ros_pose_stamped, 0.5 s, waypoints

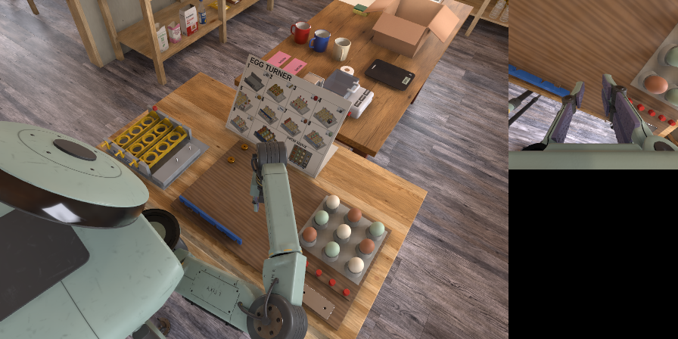R 540 -63 124, 0 1 -100, 61 -79 -1, 30. Base. Camera 144 -388 985, 44 41 -80, 73 -68 4
pose: {position: {x: 0.5396, y: -0.0626, z: 0.1242}, orientation: {x: -0.946, y: -0.325, z: -0.002, w: 0.004}}
gripper: {position: 0.0298}
base: {forward: 0.0000, left: 0.0000, turn_left: 0.000}

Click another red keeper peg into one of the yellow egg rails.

pose: {position: {x: 0.5360, y: -0.1820, z: 0.1004}, orientation: {x: -0.995, y: -0.104, z: -0.001, w: -0.002}}
base: {forward: -0.0001, left: -0.0001, turn_left: 0.000}
